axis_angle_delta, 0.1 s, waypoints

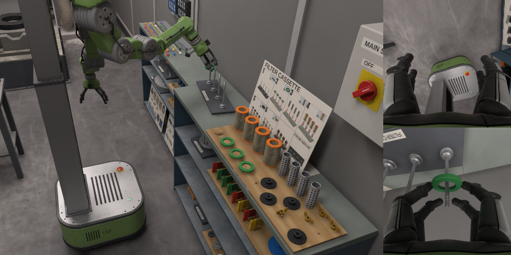R 680 68 887, 57 -18 -80, 30 95 0, 53, tips 18 -34 147, 18 34 147, -18 17 144, -18 -17 144. L 73 433 575, 0 0 -100, 93 -36 0, 126, tips 18 74 147, 18 -74 147, -18 -74 147, -18 74 147. Base. Camera -39 -1435 1622, 31 76 -57, 93 -36 3

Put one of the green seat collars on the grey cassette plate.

right position: 0.0 0.0 -5.3; rotation: -0.14 -0.97 -0.19 0.2; gripper: 3.9; thumb: 0.0 1.2 -0.2; index: 0.0 -1.6 -0.3; middle: 0.0 0.0 0.0; ring: 0.0 0.0 0.0
left position: 0.0 -0.1 0.0
base: 0.0 0.1 0.0
